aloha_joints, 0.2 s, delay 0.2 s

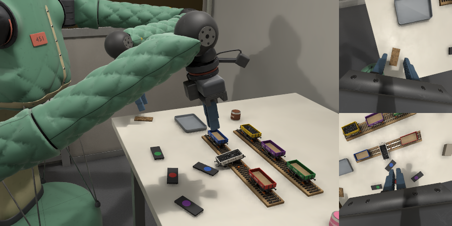R joints 60 52 -42 104 -107 102 11, 806 -355 152, 21 12 -97, 49 -87 0, 6. L joints 85 21 -92 129 66 -99 117, 541 -78 57, 33 6 -94, 17 -99 0, 45. Torso joints 558. Camera 871 -1019 471, -22 88 -41, 97 25 1
[1.490, 0.358, -1.611, 2.255, 1.156, -1.730, 2.041, 0.41, 1.040, 0.900, -0.737, 1.822, -1.870, 1.783, 0.193, 0.06, 0.558]

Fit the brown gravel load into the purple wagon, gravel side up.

[1.480, 0.362, -1.621, 2.245, 1.138, -1.720, 2.031, 0.41, 1.039, 0.900, -0.736, 1.822, -1.871, 1.783, 0.192, 0.07, 0.558]
